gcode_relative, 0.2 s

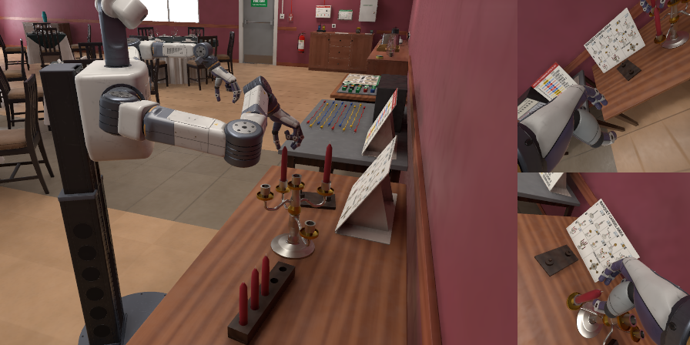R 576 -58 313, 1 0 -100, 100 0 1, 37, tips 15 21 124, 23 72 125, 7 73 125, -10 41 66, -22 40 59. L 429 400 373, 0 0 -100, -91 42 0, 55, tips 15 -12 125, 24 -82 125, 6 -82 126, -10 -40 66, -21 -39 59. Base. Camera 223 -1291 769, 19 90 -40, 98 -20 2

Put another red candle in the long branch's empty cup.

T1 G91 G1 X-0.1 Y0.1 Z26.4 A0.0 B0.0 C0.0 S36.8
